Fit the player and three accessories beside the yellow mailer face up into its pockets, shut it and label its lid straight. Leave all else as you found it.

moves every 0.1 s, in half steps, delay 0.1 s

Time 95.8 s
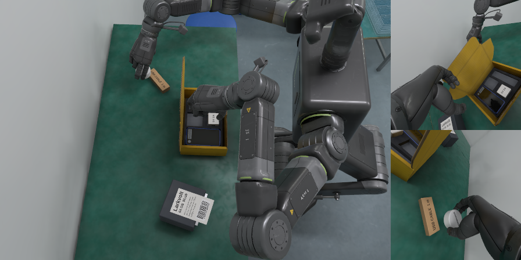C564 R462737428475597505479500402046t516521626i522583626m503582627r491540566l479539560e540710487 L510694351491600500589508456046t515494624i521433625m504434625r490460566l478461560e541669264

R582468572499492498500 L493522382505526502500
R589466553500490500500 L499538385506526504500
R599464531502490499500 L511546393506526504500
R604462509501490497500 L518544407505522502500
R608462493499492498500e554484543 L519534432504518503500
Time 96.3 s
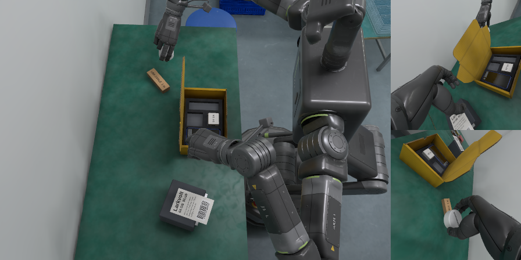C564 R485729440475597504486500401046t516521626i522583626m503582627r491540566l479539560e556708503 L510703324490599508578512438046t515494624i521433625m504434625r490460566l478461560e575690247

R608464485499492498500e551482538 L515522457503512501500
R605466475499490498500e542482529 L508510481
R601468461499490498500 Le505506497
R588478443499490498500
R571488426499492498500
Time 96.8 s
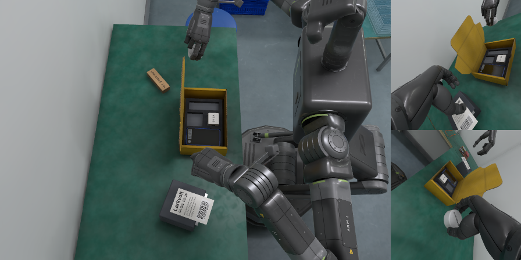C564 R510722432475597502494500400046t516521626i522583626m503582627r491540566l479539560e564705510 L512706318490599509574514434046t515494624i521433625m504434625r490460566l478461560e583693246

R546500410499492498500
R525512398499490498500
R501522394498490501500
R485526392498490501500
R472532394498492501500e423516421
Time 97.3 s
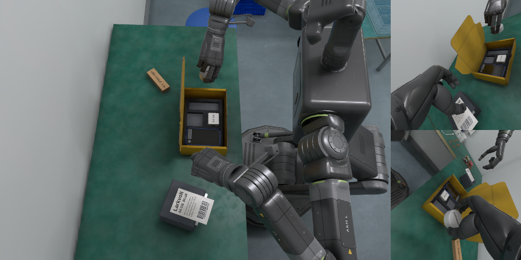C564 R515725406476597500502500400046t516521626i522583626m503582627r491540566l479539560e548708497 L512706318490599509574513434046t515494624i521433625m504434625r490460566l478461560e583693246

R467534398500492500500e431514420
R465532406498492501500e443514421
R468528418498492501500
R474522441
R484514461
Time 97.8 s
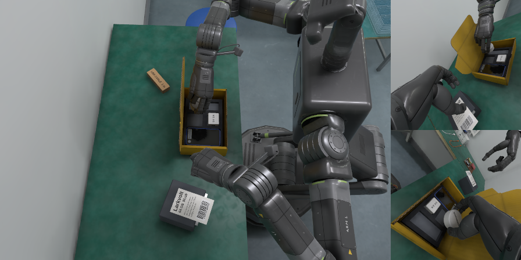C564 R507733384476597498508500400046t516521626i522583626m503582627r491540566l479539560e534711479 L512706318490599509574513434046t515494624i521433625m504434625r490460566l478461560e583693246

R492506484499498503500
hold
hold
hold
hold
R501504502
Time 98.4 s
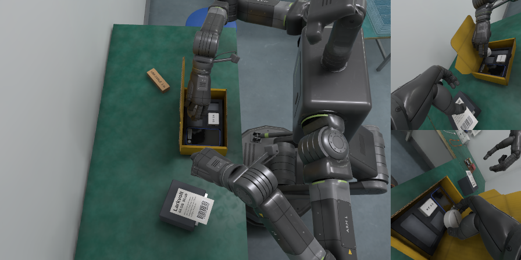C564 R505734382475597498509500400046t516521626i522583626m503582627r491540566l479539560e533712477 L512706318490599509574513434046t515494624i521433625m504434625r490460566l478461560e583693246

R501512502499500498500
R501528502
R501538502
R501542502
R501538502500500500500
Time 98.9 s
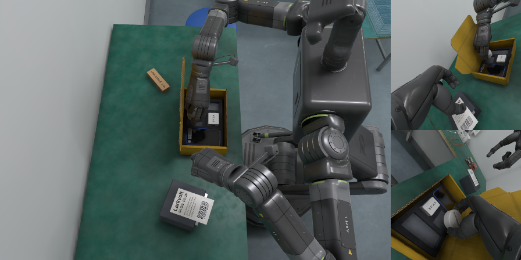C564 R505740382476597497509499400046t516521626i522583626m503582627r491540566l479539560e535716477 L512706318490599509574513434046t515494624i521433625m504434625r490460566l478461560e583693246

R503530501
R503522501
R501512502
R501506502
hold
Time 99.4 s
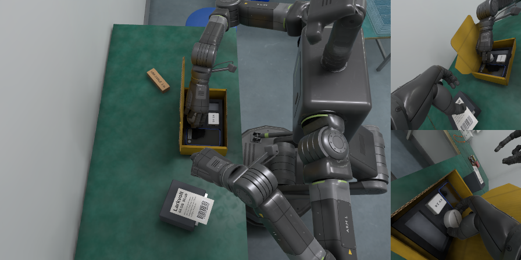C564 R505747382476597497509500400046t516521626i522583626m503582627r491540566l479539560e536719477 L512706318490599509574513434046t515494624i521433625m504434625r490460566l478461560e583693246

hold
hold
Rt498490499i500506500m500505500
Rt498489499m500506500
Rt498488499i500507499m500506500
Rt499494499i500503499
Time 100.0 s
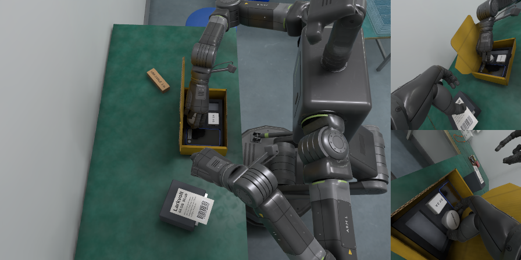C564 R505747382476597497509500400062t514511625i522589626m503587627r491540566l479539560e536719477 L512706318490599509574513434046t515494624i521433625m504434625r490460566l478461560e583693246

Rt499502500i500500499m501500499
Rt500506500
hold
hold
Rt500502499
hold
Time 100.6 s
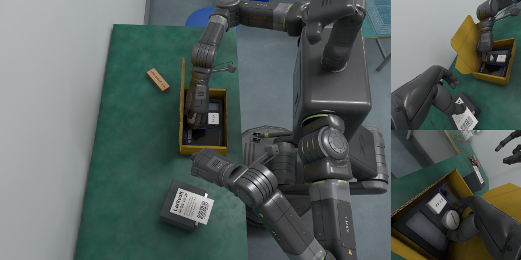C564 R505747382476597497509500400057t514516624i522588625m504587626r491540566l479539560e536719477 L512706318490599509574513434046t515494624i521433625m504434625r490460566l478461560e583693246

Rt500501500
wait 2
R503492501t501488500i502501500m502502499
R504482503t501483500i502506500m502508499
R504462505500502500500t501480500i501509501m502513500
R505444511500504500500t501483499i500511501m501514500
R513434527499508498500
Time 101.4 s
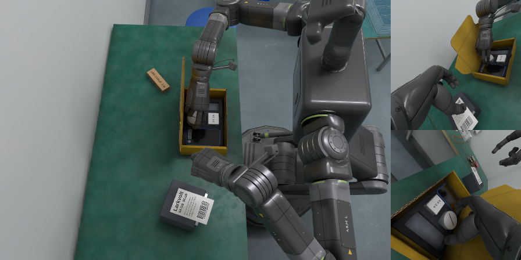C564 R506741382476597498508500400091t515494625i523599626m506600626r491540566l479539560e535716478 L512706318490599509574513434046t515494624i521433625m504434625r490460566l478461560e583693246

R523438544501514497500i500505499
R533450564501520497500
R540464581500524496500
R541476591500528496500e557480579
R537482593500528496500e566480579
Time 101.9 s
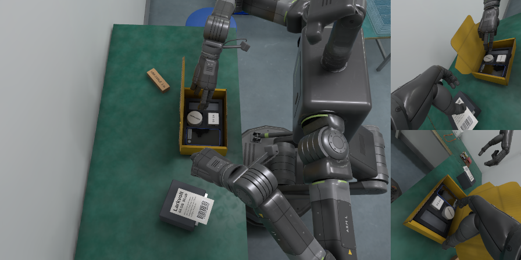C564 R513730399479598502490500400096t515489624i523603625m507604625r491540566l479539560e543710492 L512706318490599509574513434046t515494624i521433625m504434625r490460566l478461560e583693246

R526486598500530496500
R515494601499530494500
R499500605501530493500
R485502604502530495500
R468502597500530496500
